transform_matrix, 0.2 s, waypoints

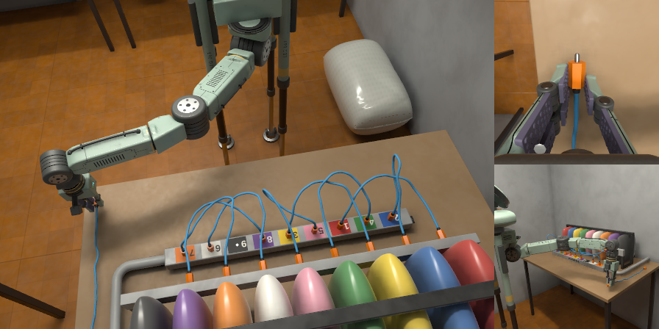R 604 -556 56, -9 0 -100, -1 100 0, 17. Base. Camera 1200 -120 1078, -53 4 -85, 16 99 -5
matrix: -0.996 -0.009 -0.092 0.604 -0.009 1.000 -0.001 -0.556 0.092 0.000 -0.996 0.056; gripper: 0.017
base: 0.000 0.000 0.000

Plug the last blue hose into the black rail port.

matrix: -0.995 -0.010 -0.100 0.548 -0.010 1.000 0.002 -0.545 0.100 0.003 -0.995 0.061; gripper: 0.000
